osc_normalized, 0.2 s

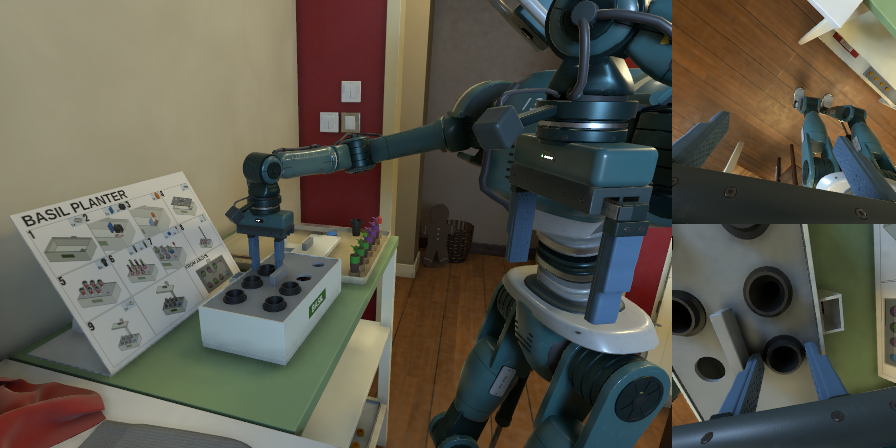R 536 -180 100, 0 0 -100, 90 -44 0, 45. L 253 329 293, 0 -1 -100, 0 -100 1, 110. Base. Camera 490 643 447, -12 -95 -30, -99 12 0

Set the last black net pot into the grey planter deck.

[0.000, -0.001, 0.036, 0.000, 0.000, 0.000, 0.19, 0.000, 0.000, 0.000, 0.000, 0.000, 0.000, -1.00, 0.000, 0.000, 0.000]
